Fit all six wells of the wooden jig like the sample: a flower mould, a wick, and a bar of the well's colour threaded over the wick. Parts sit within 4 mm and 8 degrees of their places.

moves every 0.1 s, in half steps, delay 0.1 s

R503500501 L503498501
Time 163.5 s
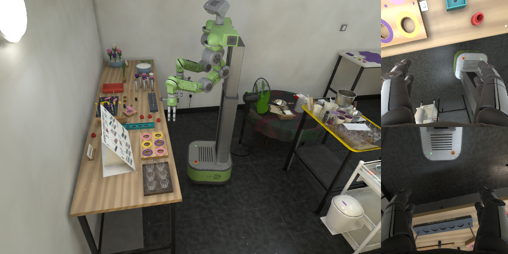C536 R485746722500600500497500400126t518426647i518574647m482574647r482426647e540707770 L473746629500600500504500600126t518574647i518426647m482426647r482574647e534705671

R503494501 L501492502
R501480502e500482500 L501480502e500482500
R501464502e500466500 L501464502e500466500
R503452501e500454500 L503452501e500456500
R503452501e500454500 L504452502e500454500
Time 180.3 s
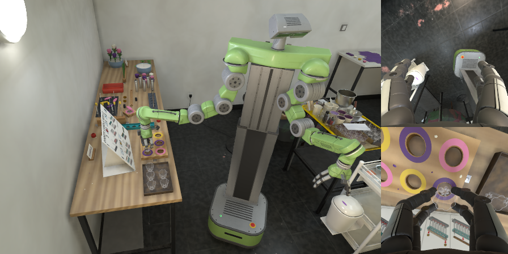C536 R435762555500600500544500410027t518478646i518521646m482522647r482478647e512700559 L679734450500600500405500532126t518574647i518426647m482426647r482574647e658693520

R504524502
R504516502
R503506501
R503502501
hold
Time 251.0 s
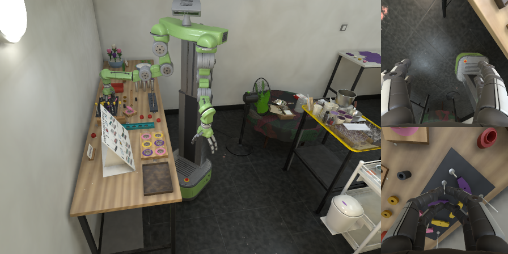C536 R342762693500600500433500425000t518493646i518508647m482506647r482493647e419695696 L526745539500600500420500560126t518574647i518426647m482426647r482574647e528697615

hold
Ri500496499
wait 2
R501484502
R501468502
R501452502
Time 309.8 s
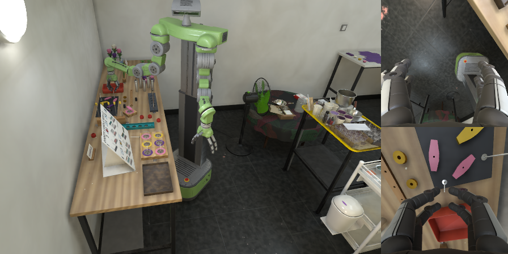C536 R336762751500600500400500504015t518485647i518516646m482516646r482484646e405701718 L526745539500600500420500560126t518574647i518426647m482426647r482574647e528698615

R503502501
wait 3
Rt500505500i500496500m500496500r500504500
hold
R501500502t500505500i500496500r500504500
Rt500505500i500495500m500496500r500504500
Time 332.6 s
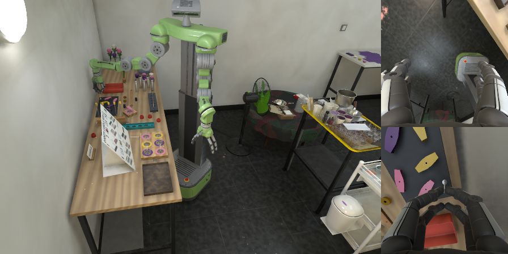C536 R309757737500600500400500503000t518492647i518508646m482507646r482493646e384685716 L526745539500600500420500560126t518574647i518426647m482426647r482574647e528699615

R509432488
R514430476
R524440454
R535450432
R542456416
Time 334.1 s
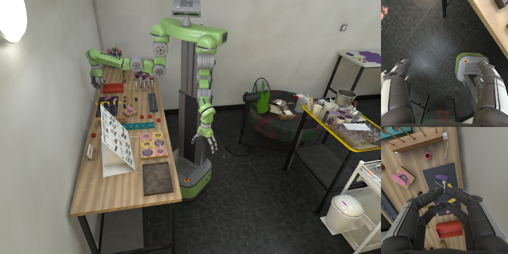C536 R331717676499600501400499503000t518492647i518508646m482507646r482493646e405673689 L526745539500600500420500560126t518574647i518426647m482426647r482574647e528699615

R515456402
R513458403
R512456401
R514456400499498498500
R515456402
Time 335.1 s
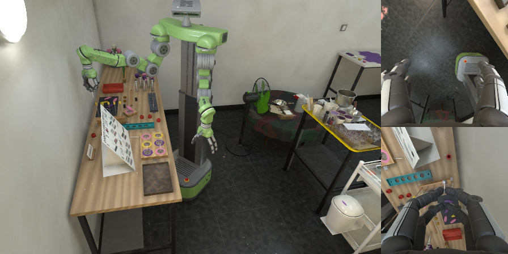C536 R340694622500600501400500502000t518492647i518508646m482507646r482493646e401655663 L526745539500600500420500560126t518574647i518426647m482426647r482574647e528699615

R539462406
R544470408498498501500
R550476407
R558482412
R564486415
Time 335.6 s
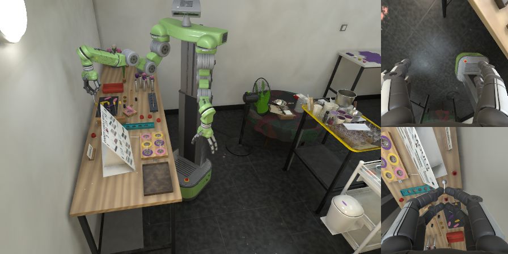C536 R353687596500600501400500501000t518492647i518508646m482507646r482493646e404648649 L526745539500600500420500560126t518574647i518426647m482426647r482574647e528699615

R572492420
R577498426
R581512436
R585526442
R583546455
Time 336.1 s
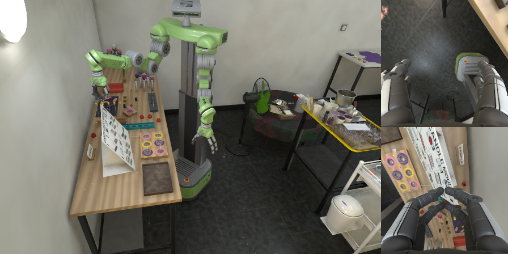C536 R374689576500600501400500501000t518492647i518508646m482507646r482493646e413648639 L527745539500600500420500560126t518574647i518426647m482426647r482574647e528699615

R580560466
R577570477
R576572484497498499500
R578574492
R579572497
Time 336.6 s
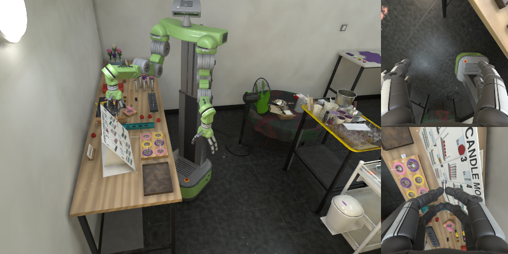C536 R395708569500600500400500500000t518492647i518508646m482507646r482493646e425662639 L527745539500600500420500560126t518574647i518426647m482426647r482574647e528699615

R578572504
R579574510
R577574518
R574572525
R570570529
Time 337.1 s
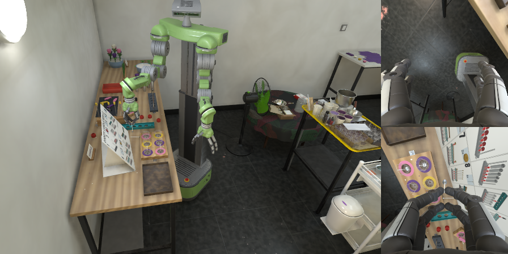C536 R416728572499600500400499500000t518492647i518508646m482507646r482493646e436676647 L527745539500600500420500560126t518574647i518426647m482426647r482574647e528699615

R564566532
R553558532502498499500
R543552531
R532544523
R522540518
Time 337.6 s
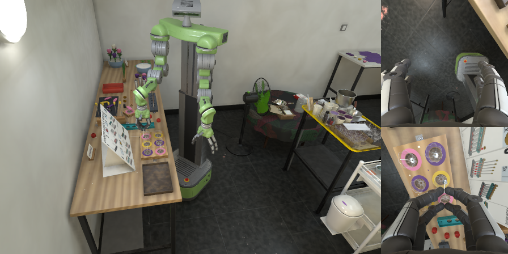C536 R430743580500600501400500499000t518492647i518508646m482507646r482493646e443685655 L527745539500600500420500560126t518574647i518426647m482426647r482574647e528699615

R511530512
R508522509
hold
hold
R499498503
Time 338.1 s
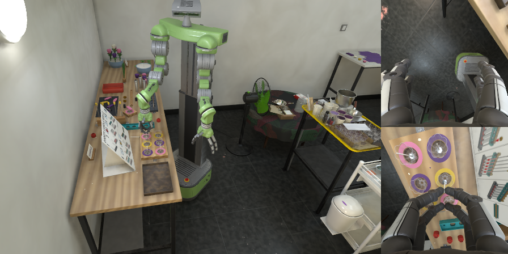C536 R432748581500600501400500499000t518492647i518508646m482507646r482493646e443687657 L527745539500600500420500560126t518574647i518426647m482426647r482574647e528699615

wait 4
R499500505
hold
hold
R499498503
hold
R499504503
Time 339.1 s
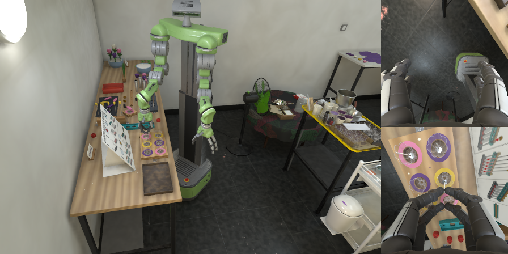C536 R431749581500600501400500499000t518492647i518508646m482507646r482493646e443687657 L527745539500600500420500560126t518574647i518426647m482426647r482574647e528699615

R499512503
R499522503
R499530503
R499534503
R499534503
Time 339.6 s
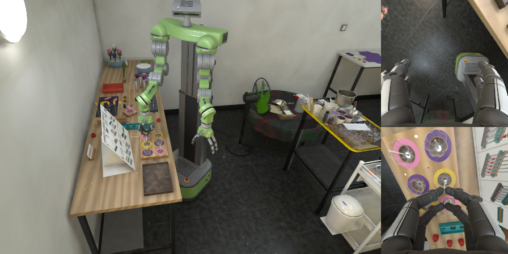C536 R431755581500600501400500499000t518492647i518508646m482507646r482493646e443690657 L527745539500600500420500560126t518574647i518426647m482426647r482574647e528699615

R499528503
R499520503
R499510503
R500504504
hold
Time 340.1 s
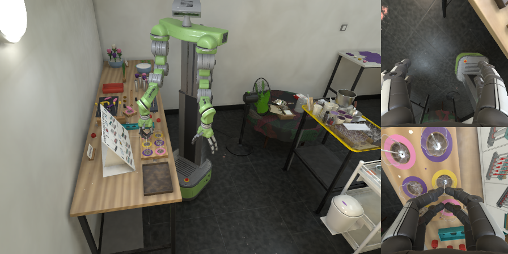C536 R431760581500600501400500499000t518492647i518508646m482507646r482493646e443692657 L527745539500600500420500560126t518574647i518426647m482426647r482574647e528699615

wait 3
Ri500499500
Rt500499500i500499500r500501500
Ri500501500m500501500r500499500
Rt500498500i500502500m500502500r500498500
Rt500498500i500503500m500503500r500497500
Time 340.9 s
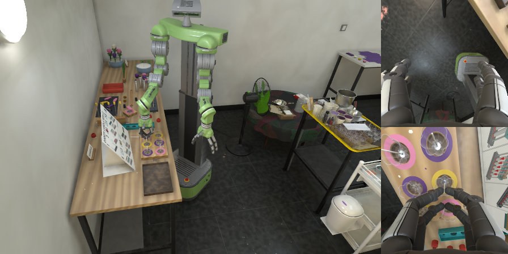C536 R431760581500600501400500499002t518491647i518509647m482508646r482492646e443692657 L527745539500600500420500560126t518574647i518426647m482426647r482574647e528699615

Rt500496500i500504500m500504500r500496500
Rt500494500i500505500m500506500r500494500
hold
Ri500503500
hold
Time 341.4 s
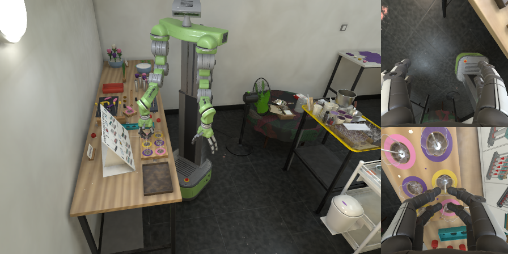C536 R431760581500600501400500499013t518485647i518514647m482514646r482486646e443692657 L527745539500600500420500560126t518574647i518426647m482426647r482574647e528699615

hold
hold
R499486503t500495500i500506500m500506501r500494501
R499472503
R495456503t500495500r500495500
R489442504500502500500t500498500m500503500
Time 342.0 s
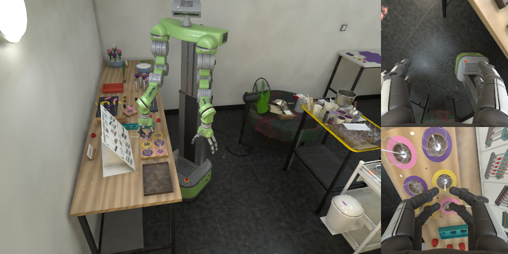C536 R431756581500600500400500499023t518480647i518520647m482519647r482481647e443690657 L527745539500600500420500560126t518574647i518426647m482426647r482574647e528699615

R468434509500504500500
R446430515500506500500r500499500
R430430519500508500500
R421430522500510500500
R419432523500510500500
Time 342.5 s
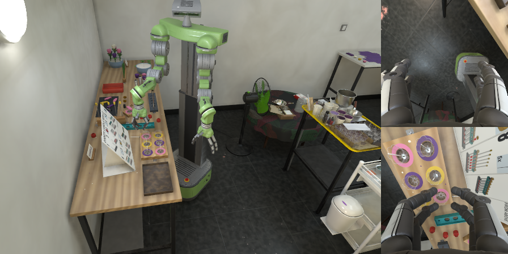C536 R418738584500600500400500505026t518479647i518521647m482521647r482479646e438682658 L527745539500600500420500560126t518574647i518426647m482426647r482574647e528699615

R420432525500508500500
R421430527500508500500
R421430531503508501500
R422432533503508501500
R423432535500510500500
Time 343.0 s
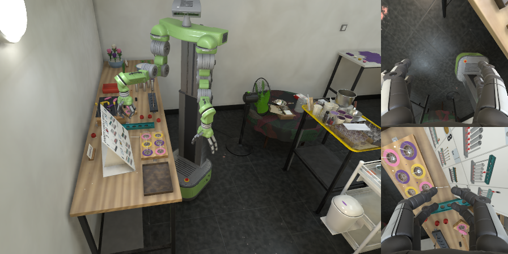C536 R397720590500600500401500512026t518479647i518521647m482521647r482479646e429671658 L527745539500600500420500560126t518574647i518426647m482426647r482574647e528699615

R422434537500510500500
R421436543501510502500
R419444548501510502500
R419452551500508500500
R417464557500510500500
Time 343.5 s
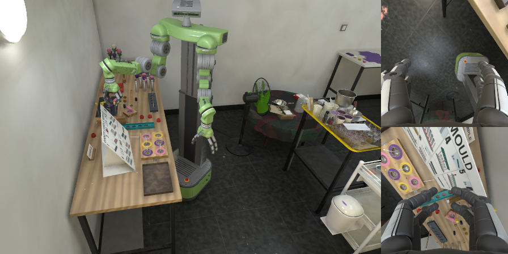C536 R375704601500600500402500522026t518479647i518521647m482521647r482479646e419661660 L527745539500600500420500560126t518574647i518426647m482426647r482574647e528699615

R417478564501510502500
R419492572501510502500
R421504575500512500500
R429518577500512500500
R436532578499510503500
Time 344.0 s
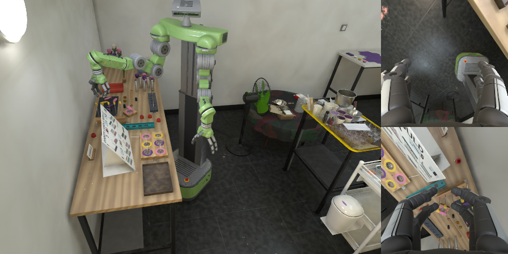C536 R353701618501600500405501531026t518479647i518521647m482521647r482479646e409660666 L527745539500600500420500560126t518574647i518426647m482426647r482574647e528699615

R443544578499508503500
R448550578501510502500
R453554580501510502500
R457556582501508502500
R463556585500508500500
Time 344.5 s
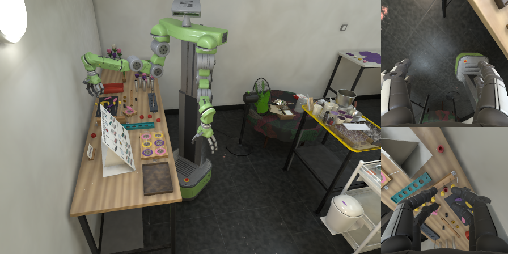C536 R338714639500600500408500540026t518479647i518521647m482521647r482479646e404670674 L526745539500600500420500560126t518574647i518426647m482426647r482574647e528699615

R469554587500510500500
R475556590501510502500
R482556589501508502500
R487556590501508502500
R492558590501510502500
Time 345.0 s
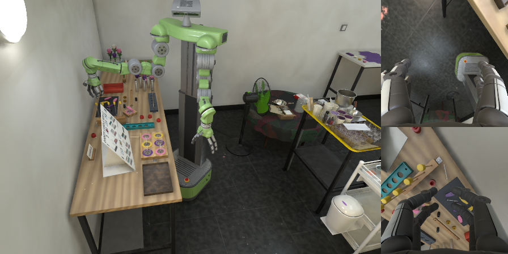C536 R330729663501600500412501547026t518479647i518521647m482521647r482479646e403680685 L526745539500600500420500560126t518574647i518426647m482426647r482574647e528699615

R499558591501510502500
R505558589500508500500
R512558590500508500500
R517556587501510502500
R523554581501510502500
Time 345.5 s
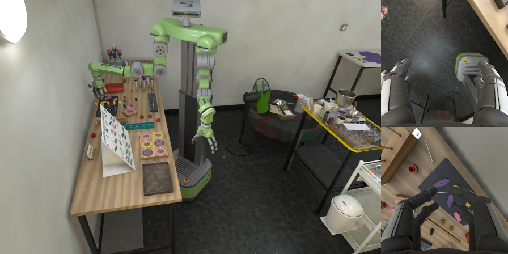C536 R330746687501600500416501554026t518479647i518521647m482521647r482479646e407690694 L526745539500600500420500560126t518574647i518426647m482426647r482574647e528699615

R526552573500508500500
R526550561500506500500
R521546545501504502500
R514546529
R508542514
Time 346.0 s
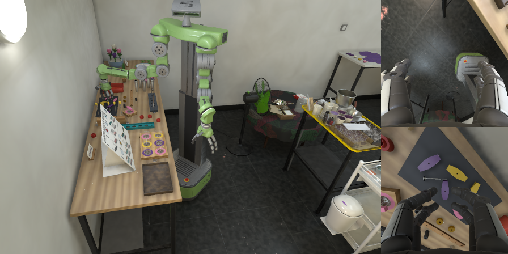C536 R335760703500600500420500559026t518479647i518521647m482521647r482479646e413697699 L526745539500600500420500560126t518574647i518426647m482426647r482574647e528699615

R504532507502502499500
R502520503
R501510502
hold
R503498501
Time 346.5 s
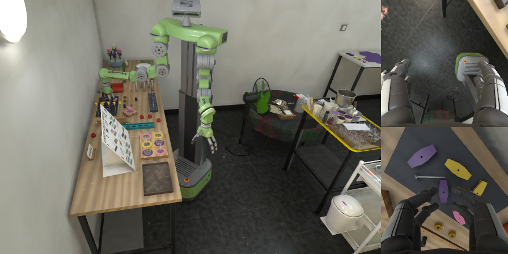C536 R336766705501600500420500560026t518479647i518521647m482521647r482479646e412699699 L526745539500600500420500560126t518574647i518426647m482426647r482574647e528699615

hold
Re504546500
hold
R502498499
R503498498
hold
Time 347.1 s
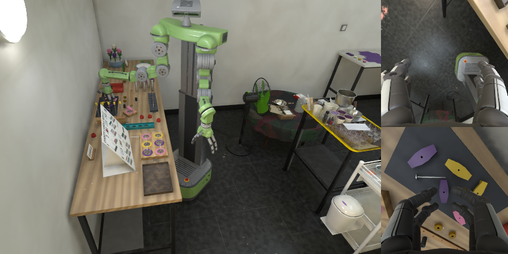C536 R336766704500600500420500560026t518479647i518521647m482521647r482479646e413699699 L526745539500600500420500560126t518574647i518426647m482426647r482574647e528699615

Re504548500
hold
hold
R503510501500502500500
R504520502500504500500
R504528502
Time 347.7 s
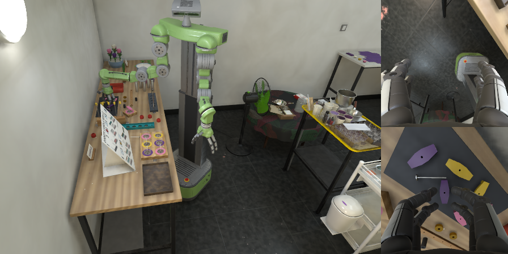C536 R336769704501600500421500561026t518479647i518521647m482521647r482479646e413700699 L526745539500600500420500560126t518574647i518426647m482426647r482574647e528699615

R501530502
R503528501
R503520501
hold
R501502502
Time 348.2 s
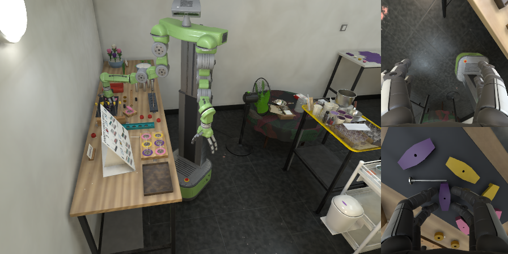C536 R336775704501600500421500561026t518479647i518521647m482521647r482479646e412702699 L526745539500600500420500560126t518574647i518426647m482426647r482574647e528699615

hold
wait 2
Rt500505500i500495500m500495500r500505500
R500496500
Rt500505500i500495500m500495500r500505500
Rt500505500i500494500m500494500r500505500
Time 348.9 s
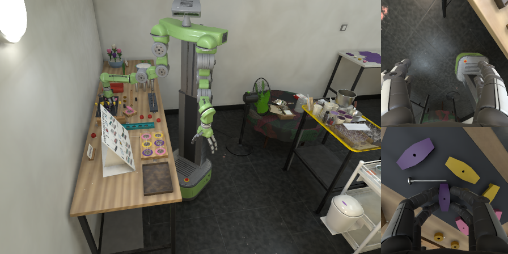C536 R336775704500600501421500561019t518483647i518518647m482518647r482483647e412702699 L526745539500600500420500560126t518574647i518426647m482426647r482574647e528699615

Rt500502499i500497499m500497499r500503499
Rt500503499i500494498m500494498r500505498
Rt500503498i500494497
Ri500495498
Rm500495498
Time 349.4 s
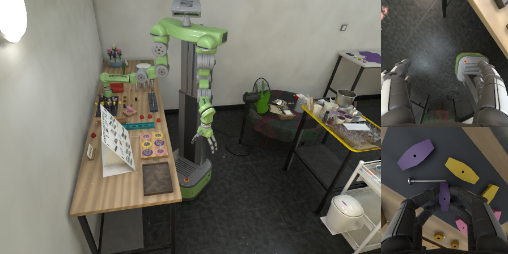C536 R336775704501600501421500561016t518484647i518516647m482516647r482484647e412702699 L526745539500600500420500560126t518574647i518426647m482426647r482574647e528699615

hold
hold
hold
hold
R501486502
R501470502
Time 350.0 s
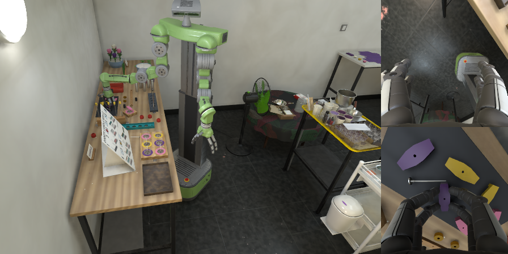C536 R336774704501600501421500561016t518484646i518516647m482516647r482483647e412701699 L526745539500600500420500560126t518574647i518426647m482426647r482574647e528699615

R503454501
R502440499
R501430490500496500500
R497424479500492500500
R493428456500482500500
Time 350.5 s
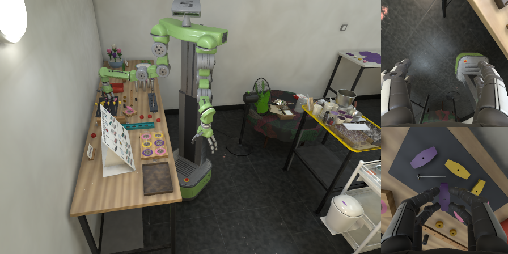C536 R336760703500600501420499560016t518484646i518516647m482516647r482483647e413696698 L526745539500600500420500560126t518574647i518426647m482426647r482574647e528699615

R490434434499474498500
R492440422499470498500
R495442415499468498500
R500440415500466500500
R503440416498466501500
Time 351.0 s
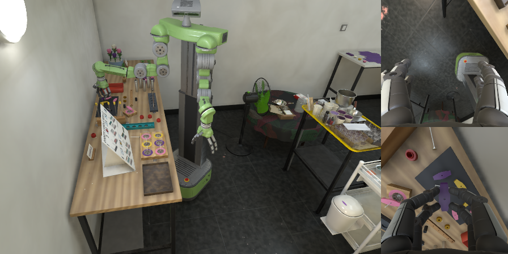C536 R334743683500600501407500538016t518484646i518516647m482516647r482483647e410688691 L526745539500600500420500560126t518574647i518426647m482426647r482574647e528699615

R507440415497466499500
R511440415499468498500
R514440416500468500500
R517440417500466500500e492472466
R521442416499466498500e494472465
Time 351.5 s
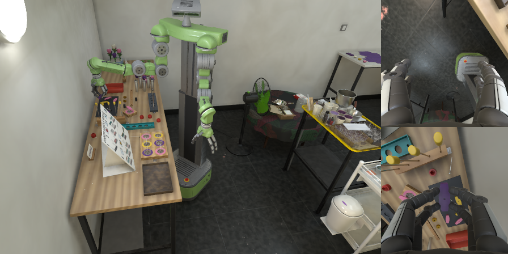C536 R336727660499600501400499507016t518484646i518516647m482516647r482483647e408679682 L526745539500600500420500560126t518574647i518426647m482426647r482574647e528699615

R526442416499468498500e495468464
R530444419497468499500e497476463
R532446419498466501500
R535446420500466500500
R540444422499468498500e503462461
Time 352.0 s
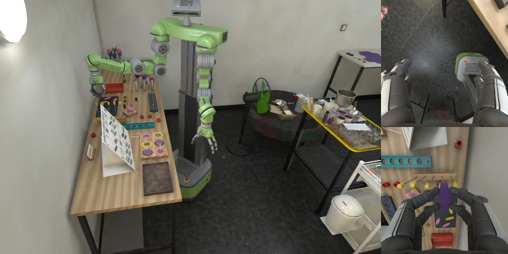C536 R344712638499600501403499476016t518484646i518516647m482516647r482483647e408671673 L526745539500600500420500560126t518574647i518426647m482426647r482574647e528698615

R543446422499468498500
R544452424500466500500
R549464424500466500500e509480460
R552476426499468498500
R553488428499468498500
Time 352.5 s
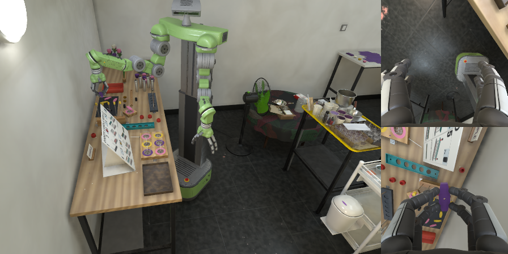C536 R356700616499600501415500447016t518484646i518516647m482516647r482483647e411664662 L527745539500600500420500560126t518574647i518426647m482426647r482574647e528698615

R557498431497466499500
R560508431498466501500
R563512432500468500500
R565520436500468500500
R567530436499466498500
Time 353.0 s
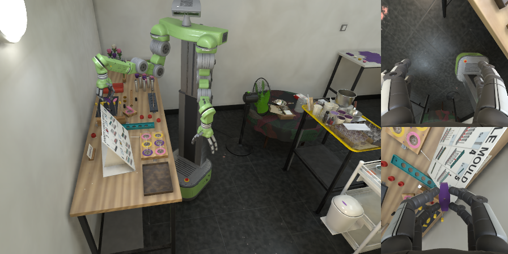C536 R372701597499600501435500424016t518484646i518516647m482516647r482483647e417665653 L527745539500600500420500560126t518574647i518426647m482426647r482574647e528698615

R569540440499466498500
R570546441497468499500e528530472
R569554444498470501500
R569556447498470501500
R572558449499470498500e527530475
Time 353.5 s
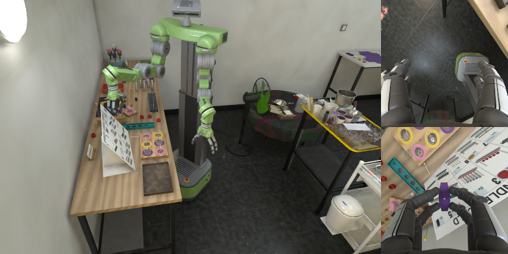C536 R391714580499600501461500408016t518484646i518516647m482516647r482483647e425674646 L527745539500600500420500560126t518574647i518426647m482426647r482574647e528698615

R573560451499470498500
R573560454497470499500
R574560456498470501500
R576558459498472501500
R577556461497472499500
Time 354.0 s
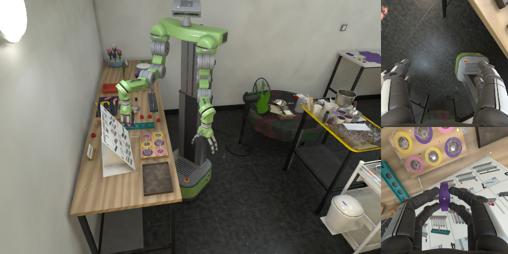C536 R411730567499600501488501401016t518484646i518516647m482516647r482483647e433682639 L527745539500600500420500560126t518574647i518426647m482426647r482574647e528698615

R574556465499474498500
R569552468499476498500
R559544473497478499500
R550540478497482499500
R538536485498488501500
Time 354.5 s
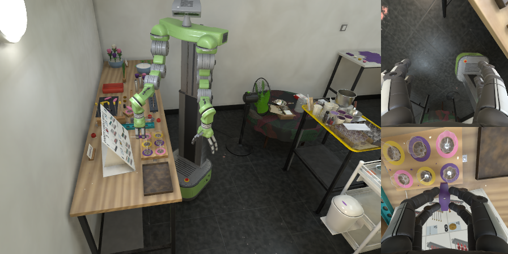C536 R429745557500600500511500401016t518484646i518516647m482516647r482484647e441686633 L527745539500600500420500560126t518574647i518426647m482426647r482574647e528698615

R529530490498490501500
R520524495
R511516499499496498500
R503510501
hold
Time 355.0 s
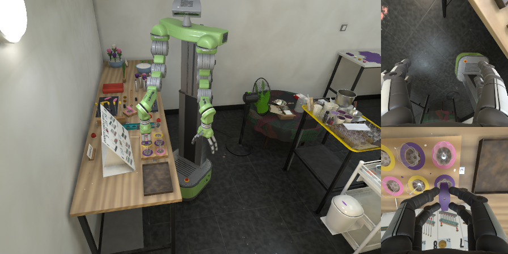C536 R435752555500600500518500402016t518484646i518516647m482516647r482484647e443687632 L527745539500600500420500560126t518574647i518426647m482426647r482574647e528698615

hold
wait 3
R500498504
R499498505
R499498505
hold
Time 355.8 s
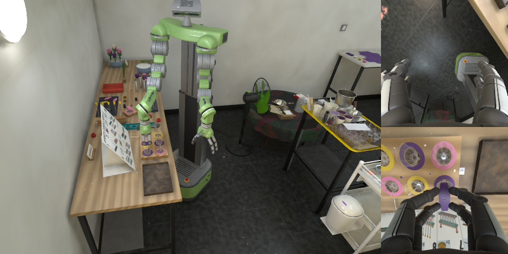C536 R435752555500600500518500402016t518484646i518516647m482516647r482484647e443688632 L527745539500600500420500560126t518574647i518426647m482426647r482574647e528698615

R500498504
hold
R500502504
R501510502
R501520502
R500526504
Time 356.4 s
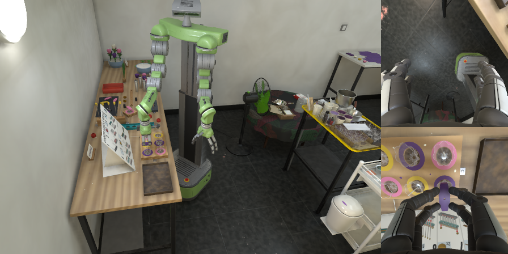C536 R435755555500600500518500402016t518484646i518516647m482516647r482484647e443688632 L527745539500600500420500560126t518574647i518426647m482426647r482574647e528698615

R499530503
R499530503
R499524503
R500518504
R500510504
